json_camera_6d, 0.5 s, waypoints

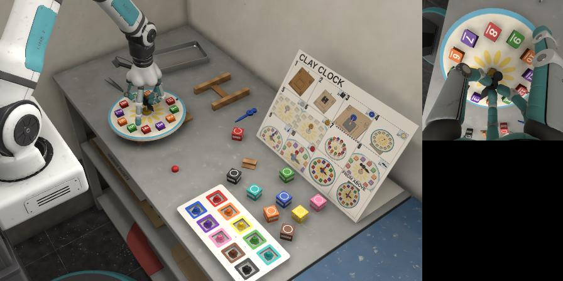R -206 -122 1552, -3 73 68, 98 -11 15, 16, tips 0 -16 133, 100 -32 139, 9 13 133, -10 14 133, -100 -33 139. Base. Camera 1838, -3 -73 -69
{"arm": {"position": [-0.206, -0.122, 1.552], "rotation": [-0.184, -0.673, 0.716, 0.982, -0.105, 0.154], "gripper": 0.016, "thumb": [0.000, -0.016, 0.133], "index": [0.100, -0.032, 0.139], "middle": [0.009, 0.013, 0.133], "ring": [-0.010, 0.014, 0.133], "little": [-0.100, -0.033, 0.139]}, "base": [0.000, 0.000, 0.000]}

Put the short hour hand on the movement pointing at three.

{"arm": {"position": [-0.206, -0.118, 1.554], "rotation": [-0.184, -0.673, 0.716, 0.982, -0.106, 0.154], "gripper": 0.013, "thumb": [0.000, -0.014, 0.131], "index": [0.100, -0.033, 0.139], "middle": [0.008, 0.011, 0.131], "ring": [-0.009, 0.012, 0.132], "little": [-0.101, -0.033, 0.139]}, "base": [0.000, 0.000, 0.000]}
